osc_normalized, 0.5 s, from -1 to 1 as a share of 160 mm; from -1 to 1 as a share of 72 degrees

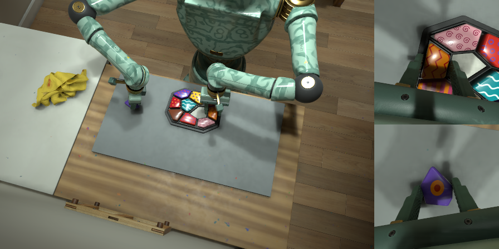R 472 -288 46, 12 -26 -96, -92 -40 0, 50. L 433 55 54, 28 4 -96, 14 -99 0, 45. Base. Camera 849 97 1097, -30 -12 -95, -28 96 -3

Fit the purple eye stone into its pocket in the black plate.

[-0.031, 0.290, 0.284, 0.001, -0.001, 0.004, 0.17, 0.024, 0.095, 0.395, -0.002, -0.034, -0.004, -0.42, 0.000, 0.000, 0.000]
